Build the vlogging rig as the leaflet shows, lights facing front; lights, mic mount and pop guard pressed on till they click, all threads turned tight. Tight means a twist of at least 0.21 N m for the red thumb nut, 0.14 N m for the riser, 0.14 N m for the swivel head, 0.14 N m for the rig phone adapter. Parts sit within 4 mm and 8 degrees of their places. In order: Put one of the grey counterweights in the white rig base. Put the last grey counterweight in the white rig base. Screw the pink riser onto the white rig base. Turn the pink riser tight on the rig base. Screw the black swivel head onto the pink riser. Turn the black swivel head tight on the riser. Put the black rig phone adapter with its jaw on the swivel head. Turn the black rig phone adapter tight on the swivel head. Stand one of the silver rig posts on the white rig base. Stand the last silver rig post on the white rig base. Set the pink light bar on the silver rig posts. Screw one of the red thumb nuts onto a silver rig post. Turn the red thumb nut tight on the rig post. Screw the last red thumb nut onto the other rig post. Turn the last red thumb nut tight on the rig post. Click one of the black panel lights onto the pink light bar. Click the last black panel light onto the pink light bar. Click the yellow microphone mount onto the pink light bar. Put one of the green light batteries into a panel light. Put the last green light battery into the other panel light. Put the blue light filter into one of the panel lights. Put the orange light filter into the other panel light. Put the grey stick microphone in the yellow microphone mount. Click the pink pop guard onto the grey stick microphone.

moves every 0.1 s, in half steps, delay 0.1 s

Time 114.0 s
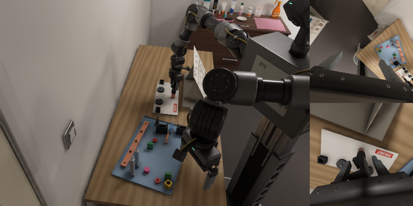C541 R549767597500600499550499414063e569638599 L536658355500600500455500589110e599584354

R500500500500384500500
R500500500502384501500
R501500498502384501500
R501498498500384500500
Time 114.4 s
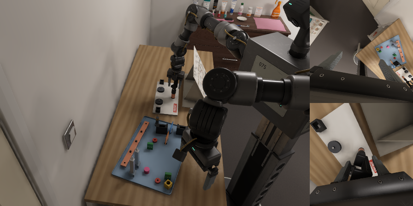C541 R549767597500600500597500475063e569638599 L536658355500600500455500589110e600584354

R500500500500384500500e503500502 Le498500499
R500500500499392502462
R500500500499428502500
R502500501500468500500
